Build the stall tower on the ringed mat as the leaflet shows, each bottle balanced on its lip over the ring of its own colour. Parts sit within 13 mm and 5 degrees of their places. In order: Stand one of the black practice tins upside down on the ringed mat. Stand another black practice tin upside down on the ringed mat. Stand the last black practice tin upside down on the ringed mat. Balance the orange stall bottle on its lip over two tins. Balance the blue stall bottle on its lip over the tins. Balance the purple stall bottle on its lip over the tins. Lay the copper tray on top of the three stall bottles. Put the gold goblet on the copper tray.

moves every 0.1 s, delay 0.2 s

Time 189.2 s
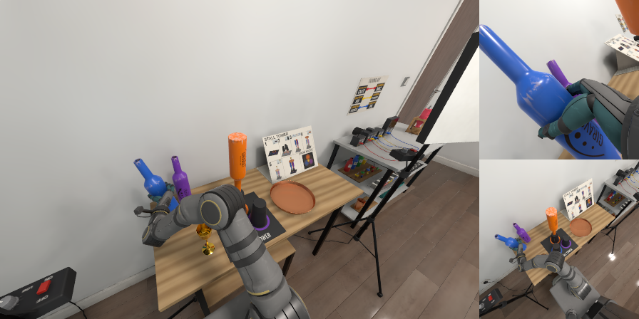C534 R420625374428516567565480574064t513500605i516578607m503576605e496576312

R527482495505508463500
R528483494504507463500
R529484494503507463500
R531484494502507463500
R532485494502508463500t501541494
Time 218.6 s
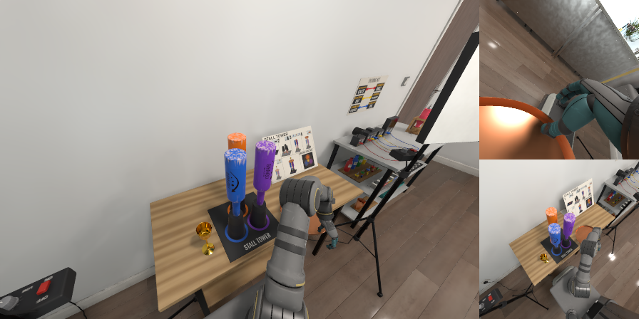C534 R601673347495599516529516406053t513506604i518573605m504573605e545578320

R496504512531500510500
R496504511531500510500
R496504510532500510500
R497505510532500510500
R497506509532500510500
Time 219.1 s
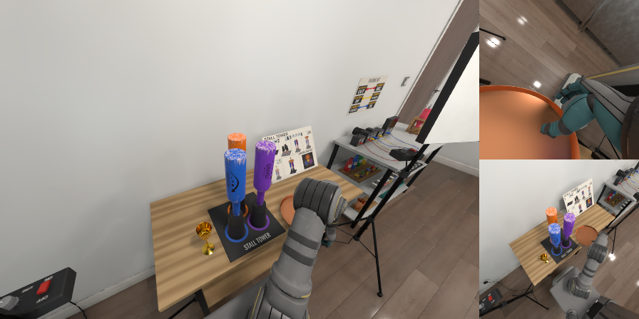C534 R599674353482583554525556421054t513506604i518573605m504573605e551570310

R498506509531500510500
R498506508530500509500e542511462
R498505508529500509500e542516462
R498504507527500508500e539520463
R498503506523500507500e534522468
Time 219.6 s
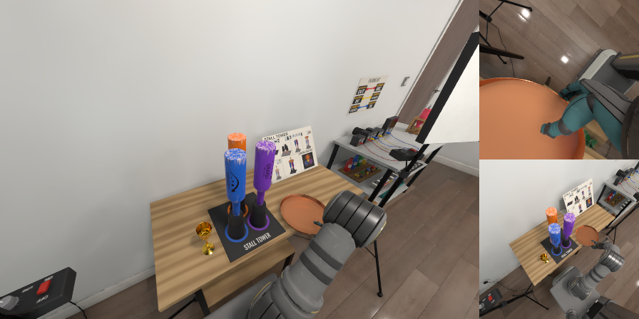C534 R597676358473545585513589457054t513506604i518573605m504573605e568571294

R499503505520500506500e528522473
R499502504516500505500e522520478
R499502504512501504500
R499501503508500503500
R499500502504500501500
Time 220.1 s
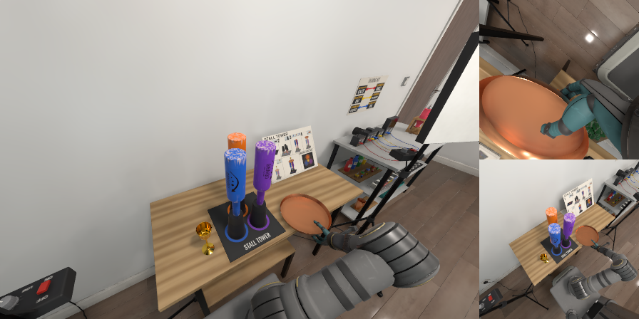C534 R596676361470518594505598483054t513506604i518573605m504573605e577578285

hold
hold
hold
Rt500505500i500495500m500495500
hold
Rt500505500i500495500m500495500
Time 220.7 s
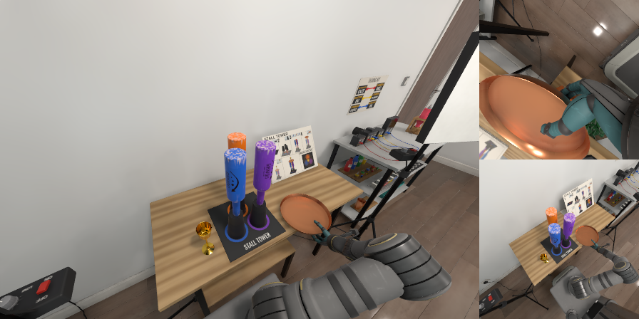C534 R588673360470511595503599490054t513506604i518573605m504573605e571577281

Rt500505500i500495500m500495500
Ri500495500m500495500
Rt500504500i500495500m500495500
Rt500504500i500495500m500495500
Rt500504500i500495500m500495500
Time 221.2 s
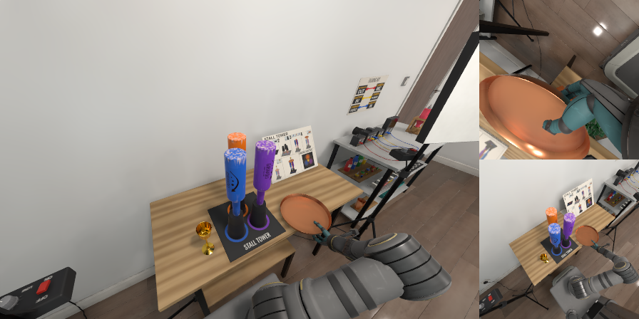C534 R587673360470511595503599490040t513513604i518565605m504565605e571577281

Rt500504500i500495500m500495500
Rt500504500i500495500m500495500
Rt500504500i500495500m500495500
Rt500504500i500495500m500495500
Rt499504500i500494500m500495500
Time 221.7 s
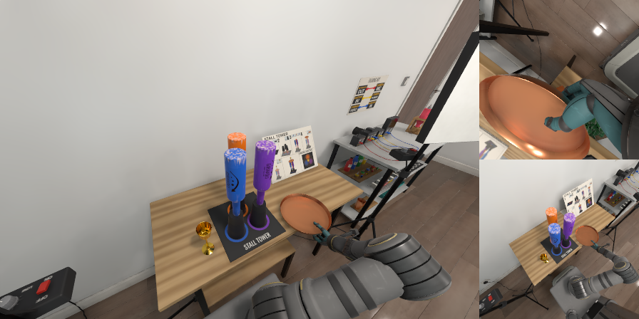C534 R588673360470511595503599490027t513518605i518557605m504558605e571577281

Rt499505500i500494500m500495500
Rt500505500i500494500m500495500
Rt500505500i500494500m500495500
Rt500505500i500494500m500495500
Rt500505500i500494500m500495500
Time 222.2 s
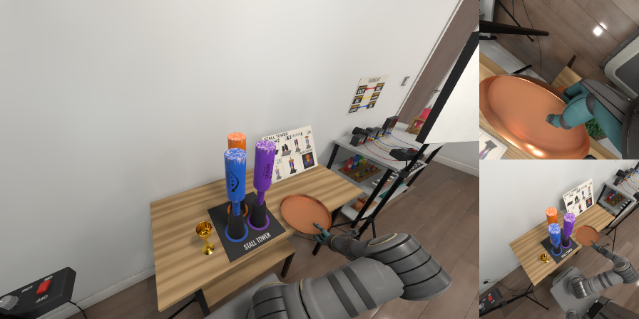C534 R587673360470511595503599490012t513524605i518549606m504550605e571577281

Rt500505500i500498499m500495500
Rt500505500i500499499m500500499
Rt500501500i500496499m500498499
Rt501515494i499485494m500493496
Rt504528485i497476488m501488494
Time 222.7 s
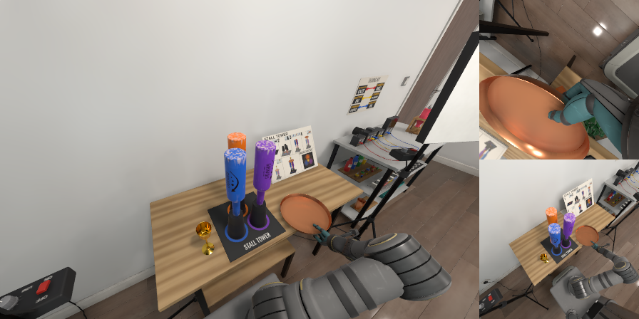C534 R587673360470511595503599490002t513531605i518545606m504546606e571577281

Rt505536477i494470482m501485491
R500496500i492472483m500486492
R500490500t505534478i494471482
R499483500
R499475500t506533479i496470482
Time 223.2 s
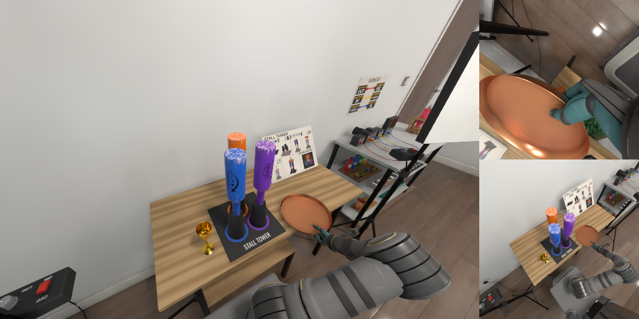C534 R587673360470511595503599490000t513534603i519544606m504544605e571577281

R499472501
R499471501
R499477500
R500485500
R500493500
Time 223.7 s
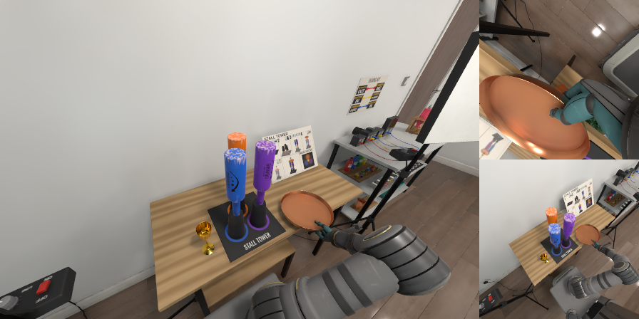C534 R587664360471512595504599489000t513534603i518544606m504545605e565571281

hold
hold
R498485502502500501500
R496469504502500502500
R494452506502500503500
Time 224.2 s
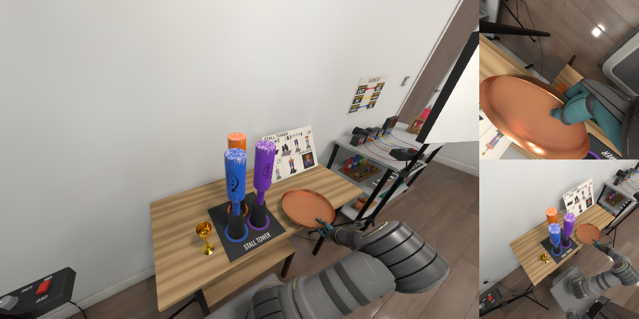C534 R587660360470511595503599489000t513534603i518544606m504545605e563568281

R492443508502499504500
R491440509502499504500
R491444509503499504500
R493461507
hold
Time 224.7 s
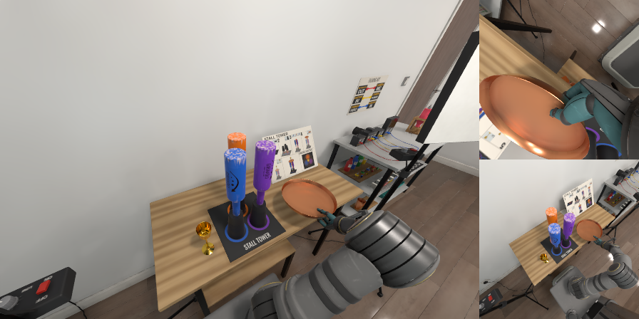C534 R585642362470509595500600490000t513534603i518544606m504545605e553560280

R498493502
hold
hold
hold
B496501500
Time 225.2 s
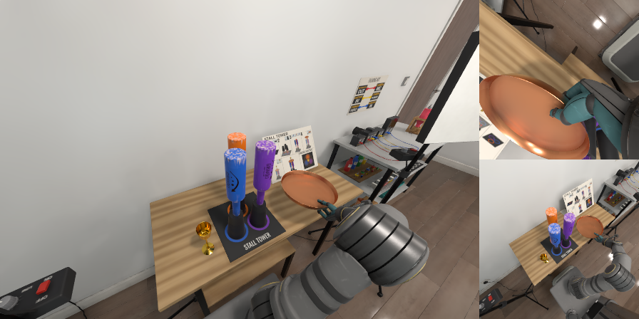C534 R584633364469507595498600492000t513534603i518544606m504545605e547556280

B485504500
B471509500
Rt506532480i496469481m500485491 B457513499
B449516499
B446517499
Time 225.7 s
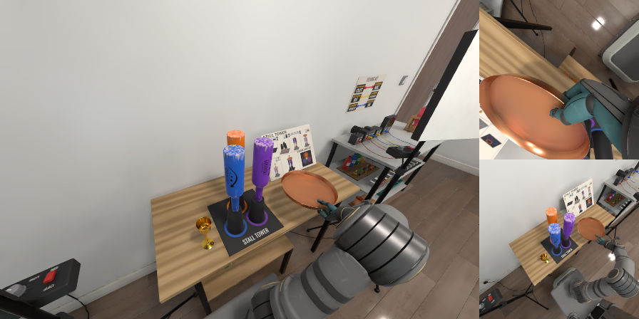C534 R585635364469507595498600492000t513534603i518544606m504545605e549558282

B450515499
B459512500
B473508500
hold
hold
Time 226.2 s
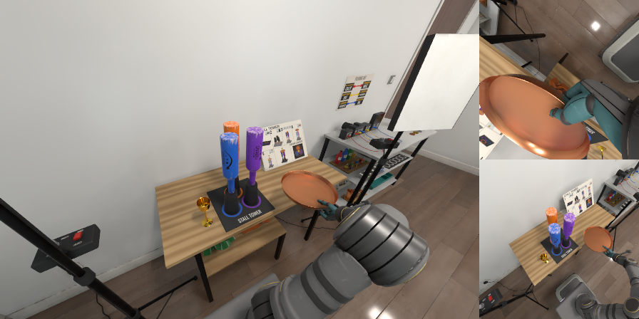C533 R585637364469507595498600492000t513534603i518544606m504545605e548561282

hold
hold
hold
hold
R499496501
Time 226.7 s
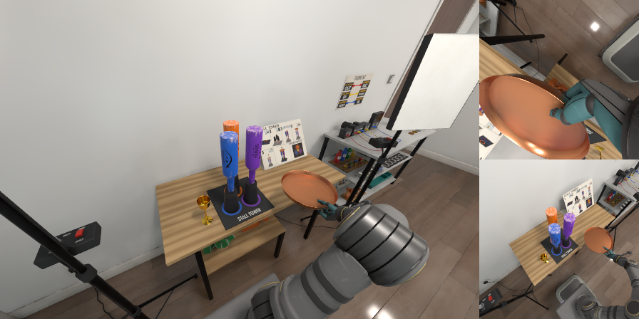C534 R588639365469507595498600492000t513534603i518544606m504545605e552562281

R497482502501500501500
R494464504502500502500
R490447507503499504500
R488438509504499505500
R486433511504499506500
R485432511504499506500
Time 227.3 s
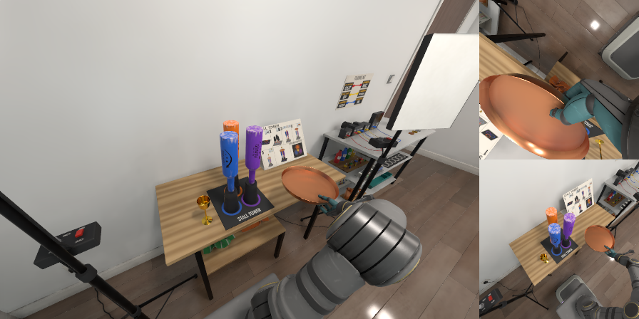C534 R586629366469506595496600493000t513534603i518544606m504545605e547560281

R484431512504499506500
R483432512504499506500
R482432513504498506500
R480433514504498505500
R476435516503497504500
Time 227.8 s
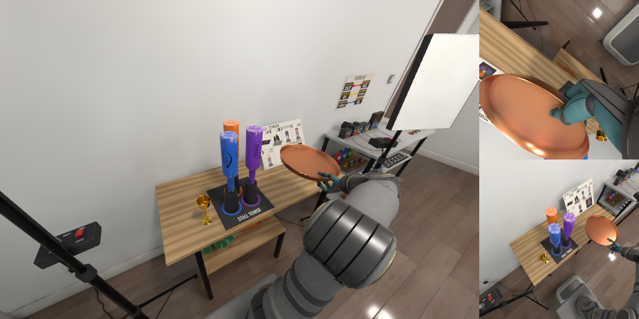C534 R580601371468499595488599497000t513534603i518544606m504544605e536556279

R472438518503496503500
R463444520502495501500
R456452522502493499500
R447463522501492496500
R440474522501490494500
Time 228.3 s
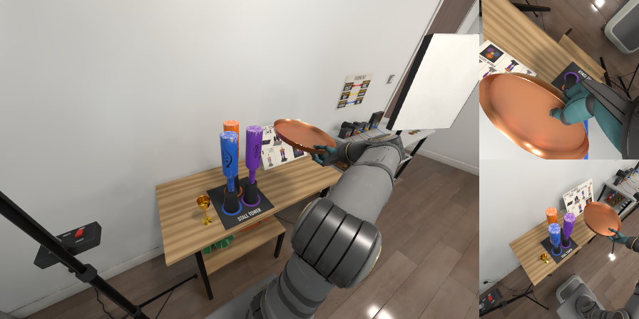C534 R570575378464495593483599498000t513534603i518544606m504544605e532556279

R435483519501490492500
R433489517500489492500
R433494514500489492500
R436496512500490492500
R441498510500491493500t507532480i496469480
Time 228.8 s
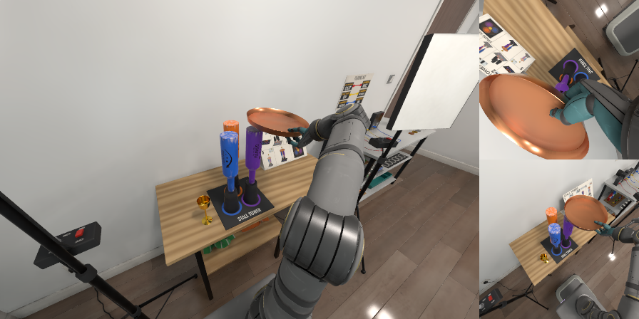C534 R545564386451500587493600496000t513534603i518544606m504544605e527555279

R447498508500493494500
R456498506501494496500
R464498505501496498500
R473499503501498499500
R480499502
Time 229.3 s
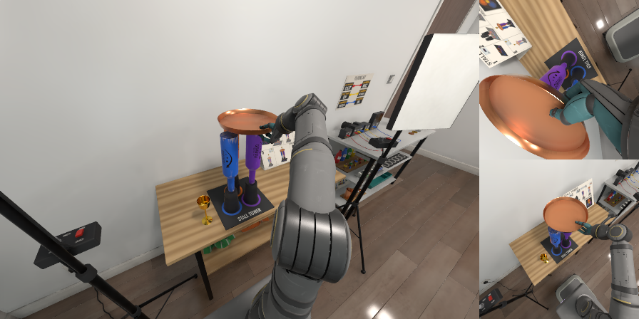C534 R521564390441507581504600494000t513534603i518544606m504544605e524555279

hold
hold
hold
hold
R500505501501499501500
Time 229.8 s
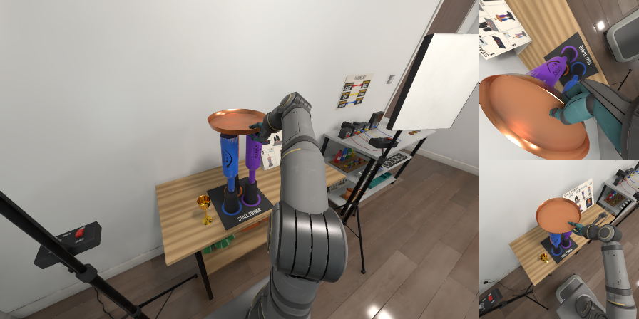C534 R513564390440508580505600494000t513534603i518544606m504544605e522555279

R500510501
R500514501
R500514500
R499512500
R500509501
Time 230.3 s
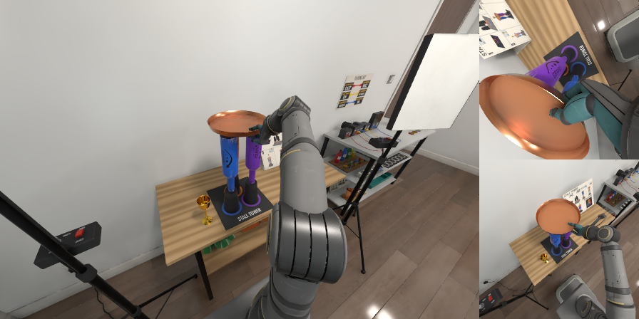C534 R513566391439507579505600494000t513534603i518544606m504544605e522555279

R500505501
hold
hold
hold
R500501501500500500500t503518492i498484492m500493496
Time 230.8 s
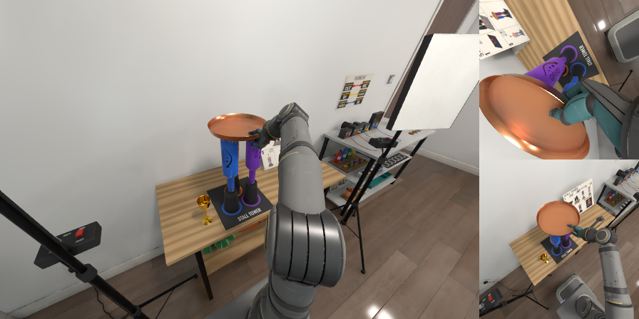C534 R512570391439507579505600495000t513533604i518543606m504544605e521555278

Rt500501500i500501500m500500501
Rt500499500m500501500
Rt500499500i500502500m500502500
Rt500499499m500502499
Rt500499500i500502500m500503500
Rt500493500i500510500m500508500
Rt500485500i500515499m500513500
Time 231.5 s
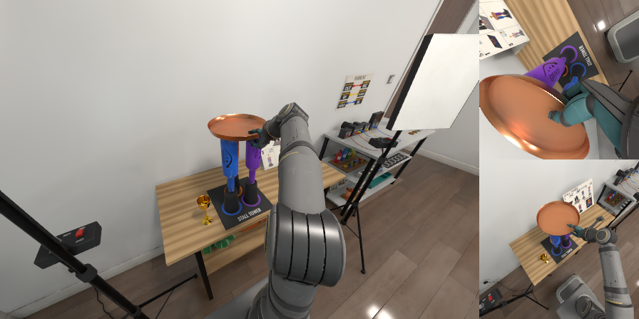C534 R512570391439508579505600494003t513530604i518545606m504546605e521555278

Rt500478499i500518499m500515500
Rt500480500i500518500m499517500
Rt500488500i500514500m499515500
Rt500496501
hold
